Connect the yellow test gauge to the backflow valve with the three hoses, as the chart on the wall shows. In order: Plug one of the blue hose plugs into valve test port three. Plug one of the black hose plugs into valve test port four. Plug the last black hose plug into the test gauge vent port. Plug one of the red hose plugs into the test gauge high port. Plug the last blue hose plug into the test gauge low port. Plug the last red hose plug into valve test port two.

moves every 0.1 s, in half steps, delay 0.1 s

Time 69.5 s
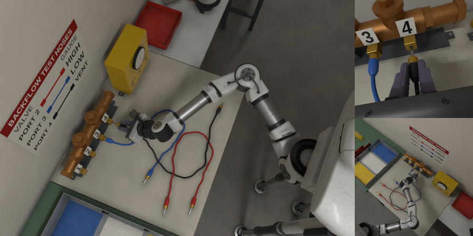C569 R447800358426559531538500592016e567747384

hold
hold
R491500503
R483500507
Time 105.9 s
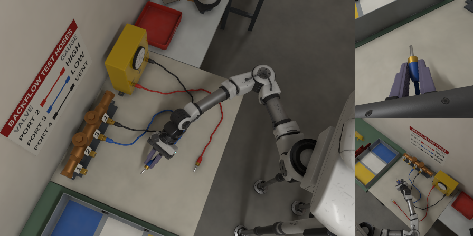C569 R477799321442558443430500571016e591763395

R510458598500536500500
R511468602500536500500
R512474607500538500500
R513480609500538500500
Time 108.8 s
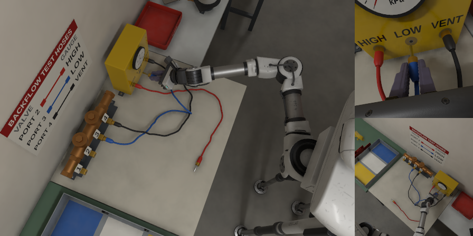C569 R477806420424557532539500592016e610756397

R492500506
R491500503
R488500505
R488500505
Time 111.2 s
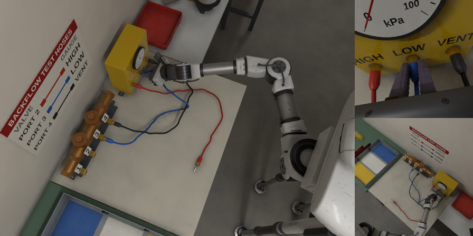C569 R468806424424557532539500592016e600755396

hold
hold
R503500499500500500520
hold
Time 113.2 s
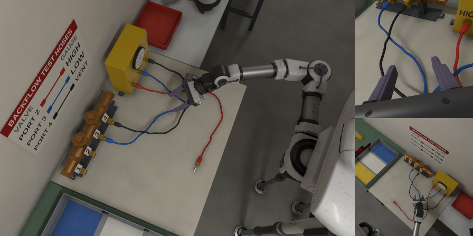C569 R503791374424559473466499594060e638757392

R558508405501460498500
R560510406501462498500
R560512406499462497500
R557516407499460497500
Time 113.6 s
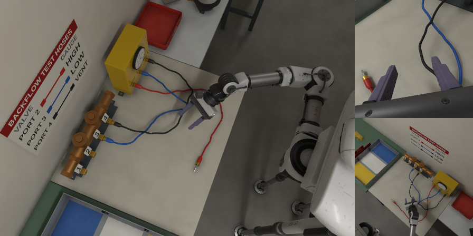C569 R516793354436560453441500581060e643765391

R554522410501460498500
R551532414501462498500
R545540420501464498500
R532546433500468500500
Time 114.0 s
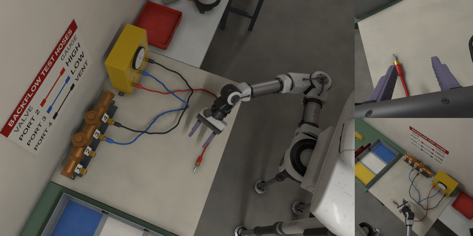C569 R527799336452561437421500561060e643773390

R519550447500472500500
R508546463501478498500
R501536477501486498500
R501520490500494500500
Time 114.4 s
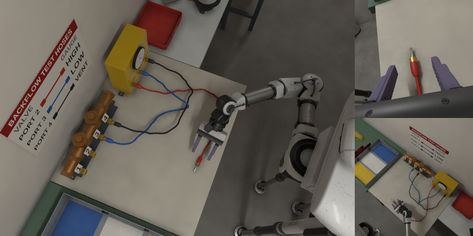C569 R530809327463562430412500547060e638779391

R501506496
R500500500
hold
hold
hold
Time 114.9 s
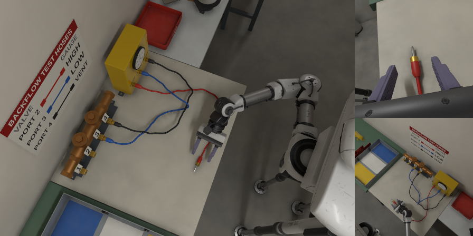C569 R530810326463562430412500547060e638779391

R499502497500500500476
R497504495
R496506492500498500500
R496506492
R496508492
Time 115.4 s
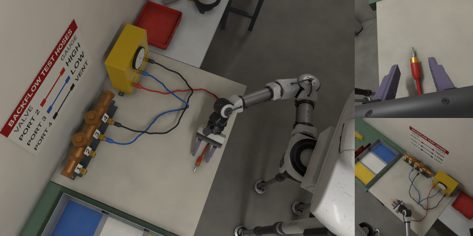C569 R529811325464562430411500546036e637780391

R496508492
R498508493
R497510495
R497510497
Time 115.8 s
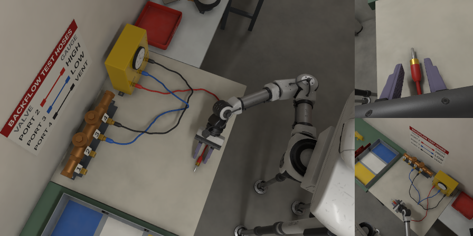C569 R528813324464562430411500546036e636780392

R499510497
R501510498
R500512500
R498512499
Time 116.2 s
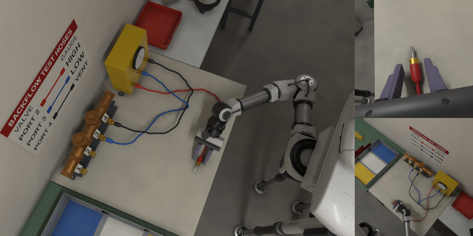C569 R528815323464562430411500546036e635781392

R499510497
R499508497
R500506500
R500506500
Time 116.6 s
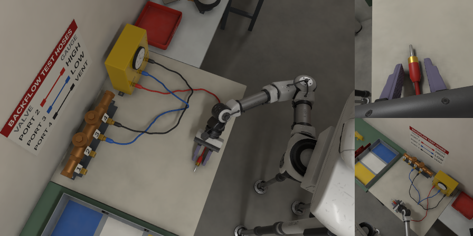C569 R528817323464561430411500546036e635782391

R500500500
hold
hold
hold
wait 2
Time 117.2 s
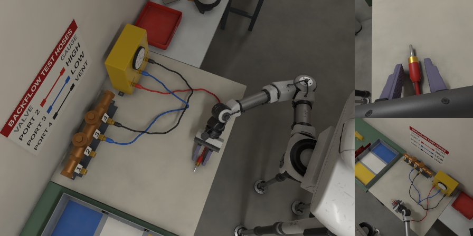C569 R528817323464562430411500546036e635782391

hold
R499500502500500500464
hold
R500500500
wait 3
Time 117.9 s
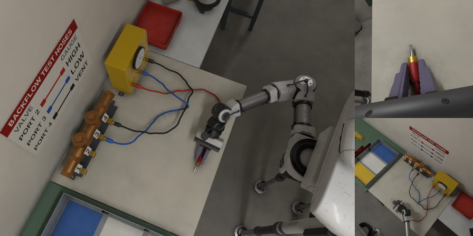C569 R528817323464562430411500546016e635782391

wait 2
R493476502503508499500
R485454501506518496500
R473450500508526494500
R458454499511530493500
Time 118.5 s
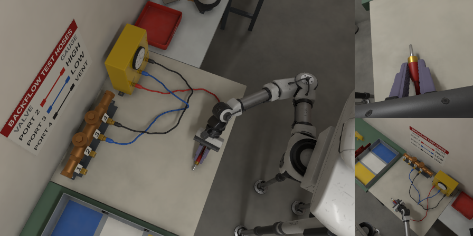C569 R526810323459565435416500554016e633772394

R448462500511532491500
R440470497512534489500
R436478496509534490500
R434484497509534490500
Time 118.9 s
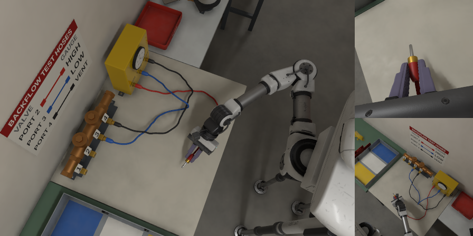C569 R514803323450573453431500572016e618750396

R429486498507536492500
R425486497504536493500e409436481
R424486494502536494500e413468484
R424486494501538496500e410498486
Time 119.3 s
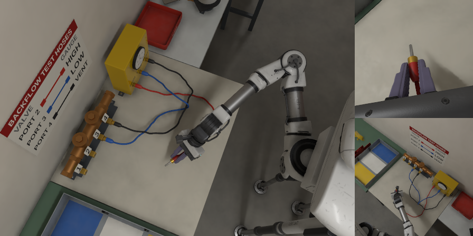C569 R498799322445578470452500588016e599736392

R423484496501538498500e415500483
R423484496500538500500e416490475
R423484496499538502500
R423486496501536504500
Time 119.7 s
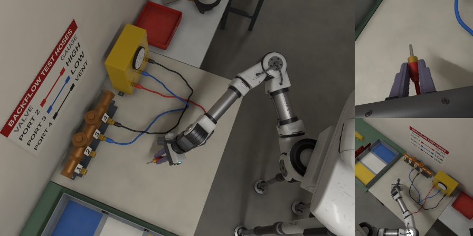C569 R481796321439578486478500598016e581735387

R425486497499536508500
R427484498500536513500
R429486500501534515500
R427490504501534515500
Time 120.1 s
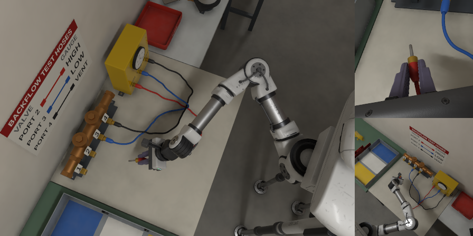C569 R464792320432573503505500600016e566735380

R428494508501532515500
R432496509503530516500
R439502512504526514500e449510463
R447506514503522509500
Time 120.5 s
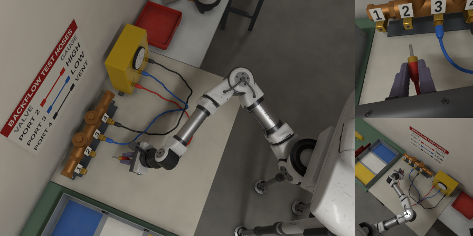C569 R449791322427565521527500596016e553737372

R457506516502516507500
R470508514501512504500
R485504508501506503500
hold
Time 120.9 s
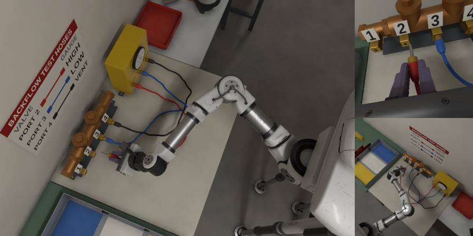C569 R441792325427561530538500592016e548740368

hold
R492518491500502500500
R482534484
R478534484
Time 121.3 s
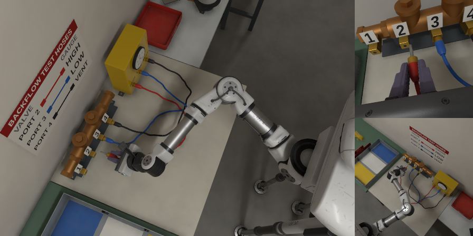C569 R439795323427561531539500592016e545742366

R479524493
R485512500
R489502503
R491500503
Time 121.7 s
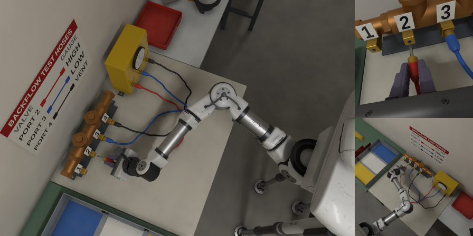C569 R435799322427561531539500592016e543745364

R491500503
R488500505
R488498505
hold
